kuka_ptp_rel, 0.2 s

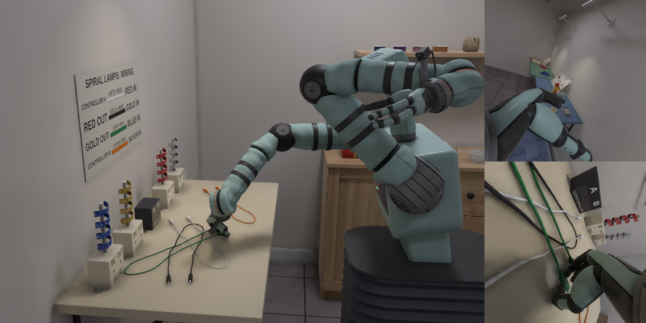R joints 107 19 -119 63 119 -104 131, 581 -140 0, -32 -35 -88, 73 -68 0, 7, tips 14 25 91, 15 53 91, 5 36 62. L joints 142 17 34 143 -25 -164 55, 219 382 507, 95 -5 -30, -4 -100 4, 81, tips 13 10 103, 18 -89 104, 3 -89 105. Torso joints 186. Base. Camera 359 1229 659, 11 -95 -28, -99 -11 0

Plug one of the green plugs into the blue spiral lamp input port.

R: PTP_REL {A1 -0.01, A2 0.06, A3 0.01, A4 -0.03, A5 -0.04, A6 0.02, A7 -0.08}
R: GRIP(2.6)
R: SET_index({index_x 0.0, index_y -2.6, index_z -0.8})
